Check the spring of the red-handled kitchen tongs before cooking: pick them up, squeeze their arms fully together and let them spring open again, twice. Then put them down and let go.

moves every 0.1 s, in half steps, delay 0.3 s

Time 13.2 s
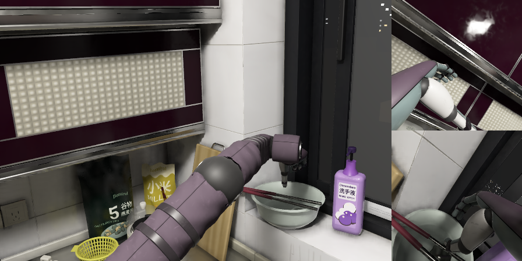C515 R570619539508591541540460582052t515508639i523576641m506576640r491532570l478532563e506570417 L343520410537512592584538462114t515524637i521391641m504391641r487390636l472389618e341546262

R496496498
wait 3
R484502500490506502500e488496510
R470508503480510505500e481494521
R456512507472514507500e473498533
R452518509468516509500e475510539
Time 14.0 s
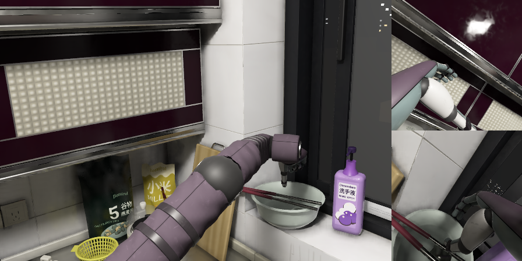C515 R570619538508592539541461582052t515508639i523576641m506576640r491532570l478532563e506570418 L343520410537512592584538462114t515524637i521391641m504391641r487390636l472389618e341546262

R456524509464518509500e479528547
R462532509464518509500e482546557
R476538509464518509500e482576569
R486544506468516509500e474594579
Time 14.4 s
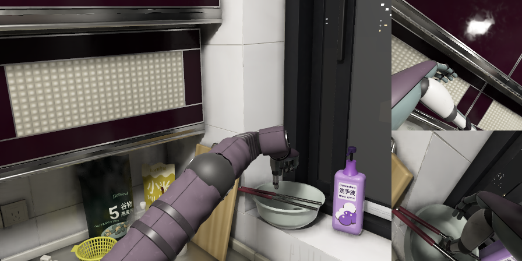C515 R562623539506597522549478584052t515508639i523576641m506576640r491532570l478532563e501571423 L343520410537512592584538462114t515524637i521391641m504391641r487390636l472389618e341546262

R494546500476512507500e484580557
R498544496e499548524
R498536496e512522500
R500530496e516510490
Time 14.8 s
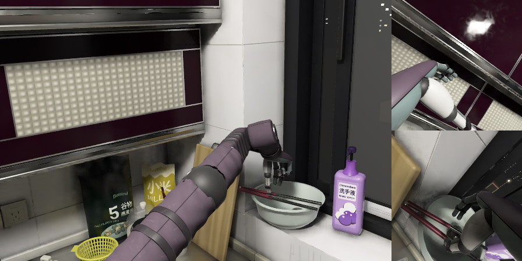C515 R559630540502600504558496582052t515508639i523576641m506576640r491532570l478532563e498583435 L343520410537512592584538462114t515524637i521391641m504391641r487390636l472389618e341546262

R498520498e512508492
Re506504496
R498502498
hold
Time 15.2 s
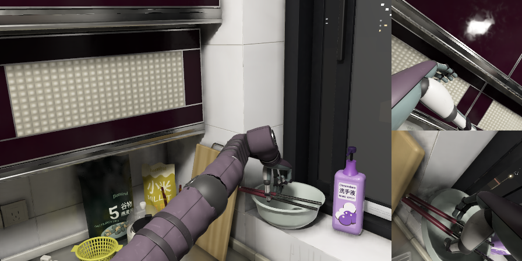C515 R559636539502600501559498581052t515508639i523576641m506576640r491532570l478532563e500586434 L343520410537512592584538462114t515524637i521391641m504391641r487390636l472389618e341546261

hold
hold
Rt500504500i500495500m500495500
hold
Ri500495500m500495500
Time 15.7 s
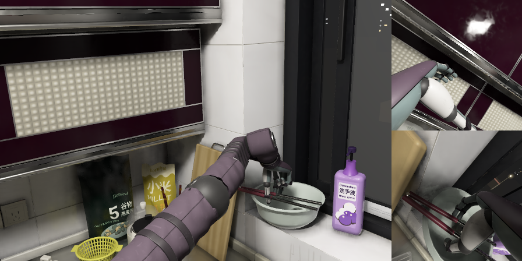C515 R559637539502600501559498581052t515508639i523576641m506576640r491532570l478532563e501586434 L343520410537512592584538461114t515524637i521391641m504391641r487390636l472389618e341546262

Ri500495500m500495500
Rt500501500i500495500m500495500
Rt500502500i500495500m500495500
Rt500504500i500495500m500495500
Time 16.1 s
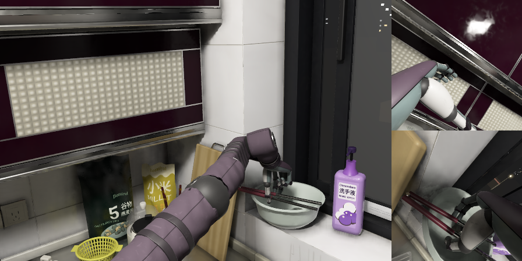C515 R559637539502600501559498581042t515512639i523570641m506570640r491532570l478532563e501586434 L343520410537512592584538461114t515524637i521391641m504391641r487390636l472389618e341546262

Rt500502500i500499500m501500500
Rt500503500m500501500r500500498l500500498
Rt500504499i500498499m500499499r500500496l500501497
Rt500504500
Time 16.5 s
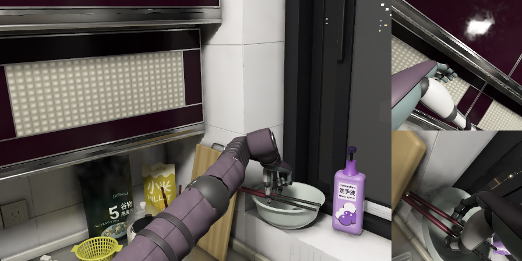C515 R559637539502600501559498581036t515513640i524565641m506565641r491532570l478532563e501586434 L343520410537512592584538461114t515524637i521391641m504391641r487390636l472389618e341546262

Rr500501497l500501498
Rm500498500
Ri500498500l500500499
Rt500503500i500497500
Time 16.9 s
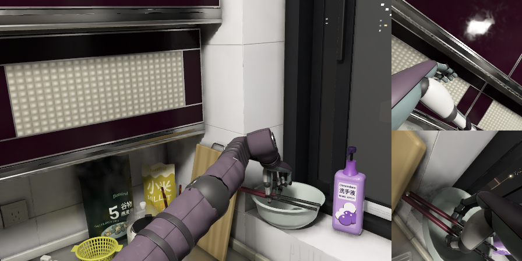C515 R559637539502600501559498581034t515515640i524565640m506565640r491533566l478533559e501586434 L343520410537512592584538461114t515524637i521391641m504391641r487390636l472389618e341546262

hold
R500496498
R506496494t500504499i499497499m500498500
R512494488
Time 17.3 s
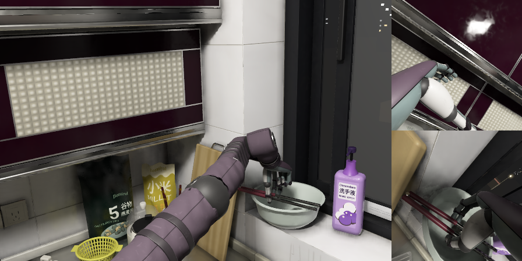C515 R559637539502600501559498581033t515516640i524563641m506564640r491533565l478533558e501586434 L343520410537512592584538461114t515524637i521391641m504391641r487390636l472389618e341546262

R515490484
R515486484e512504492
R512480488
R506472492
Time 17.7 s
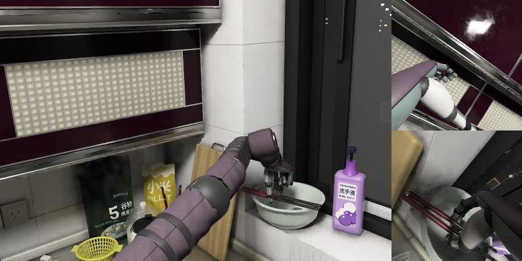C515 R561636538502600501559498581030t515518639i523563640m506562640r491533565l478533558e501586433 L343520410537512592584538461114t515524637i521391641m504391641r487390636l472389618e341546262

R500460496
R498452498
R498452498
R498458498
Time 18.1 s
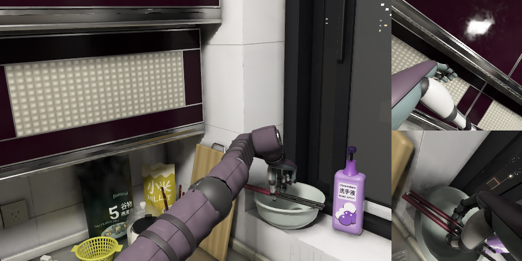C515 R563633537502600501559498581030t515518639i523563640m506562640r491533565l478533558e501587433 L343520410537512592584538461114t515524637i521391641m504391641r487390636l472389618e341546262

R498472496
hold
hold
Rt500502500i500498500m500498499
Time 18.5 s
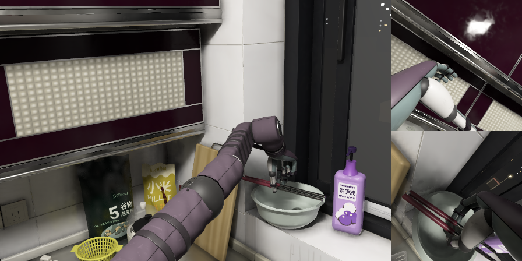C515 R562626537501600502559498581030t515518639i523563640m506562640r491533565l478533558e497588438 L343520410537512592584538462114t515524637i521391641m504391641r487390636l472389618e341546262

hold
hold
Rt500506499i500497499m500498499r500500499l500500499
Rt500507499r500501497l500501497
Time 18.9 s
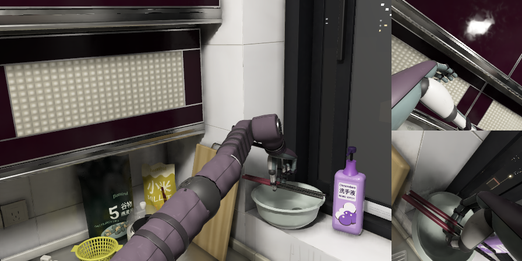C515 R563625537501600501559498581030t515517639i523562641m506562640r491533565l478533558e496588438 L343520410537512592584538461114t515524637i521391641m504391641r487390636l472389618e341546262

Rt500507499i500496499m500497499r500501497
Ri499496499m500497499r500501497l500501497
Ri499496499m500496499r500501497l500501498
Rt501504500
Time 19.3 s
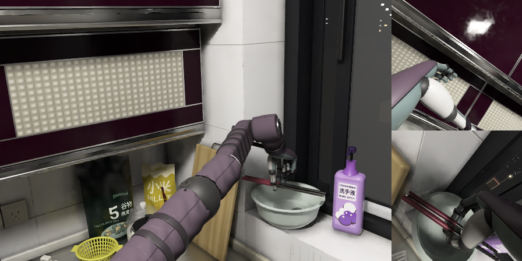C515 R562625537502600501559498581025t515521639i524561640m506561640r491534563l478534556e496588438 L343520410537512592584538461114t515524637i521391641m504391641r487390636l472389618e341546262

Rt501505500i500496499m500498500r500501498l500501499
Rm500498500
Rt501506499
Ri499496500m500497500
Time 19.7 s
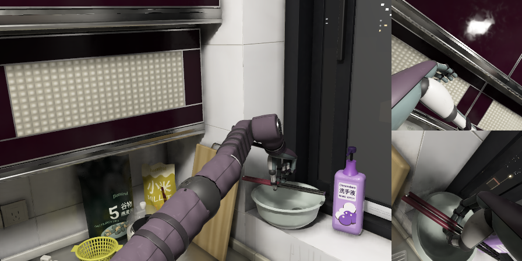C515 R562625537502600501559498581023t515521639i523559640m506559639r491535560l478535554e496588438 L343520410537512592584538461114t515524637i521391641m504391641r487390636l472389618e341546262

Rt500505499
Rt500502500i500499500m500499500
Rt500499500i500501499m500501499
Rt500497500i500503499m500504499
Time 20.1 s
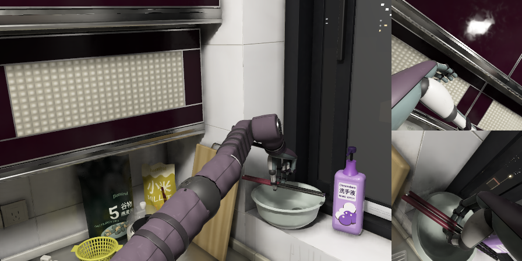C515 R562625537502600501559498581022t515522639i523559641m506558640r491536559l478535553e496588438 L343520410537512592584538461114t515524637i521391641m504391641r487390636l472389618e341546262

Rt500495500i500505500m500505500
Ri500503500
Rm500501500
Ri500500499m500500499
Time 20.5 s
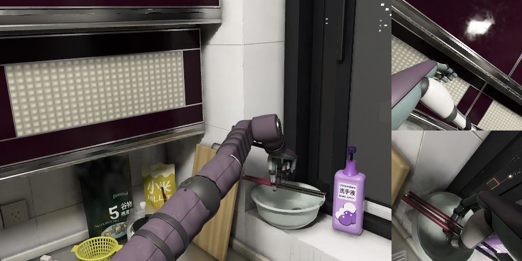C515 R562625537502600501559498581032t515516640i524563641m506563640r491536559l478535553e496588438 L343520410537512592584538461114t515524637i521391641m504391641r487390636l472389618e341546262

Rt500502499
hold
hold
Rt500503500
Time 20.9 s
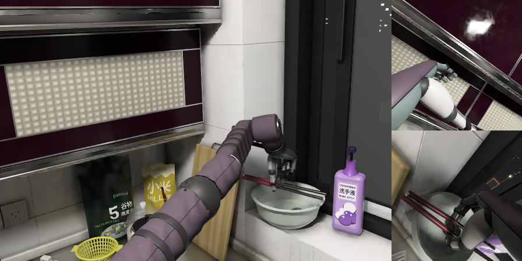C515 R562625537502600501559498581036t515514640i524565640m506565640r491536559l478535553e496588438 L343520410537512592584538461114t515524637i521391641m504391641r487390636l472389618e341546262

Rt500502500i500501500m499500500r500496511l500497509
Rr500497510l500497508
Rr500498507
Rt500504500i500497500m501498500
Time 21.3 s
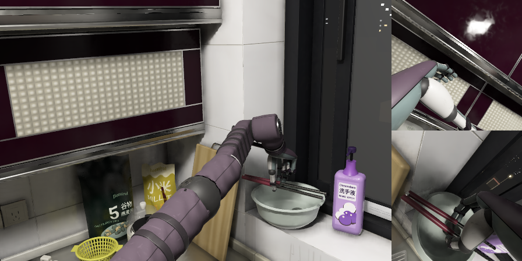C515 R562625537502600501559498581035t515515639i524566640m506565640r491534561l478534556e496588438 L343520410537512592584538461114t515524637i521391641m504391641r487390636l472389618e341546262

Rt500507499i499496499m501496499r500500496l500501497
Ri499496499
Rt500506499i499496499m500496499l500501497
Ri500496500r500501497l500501497
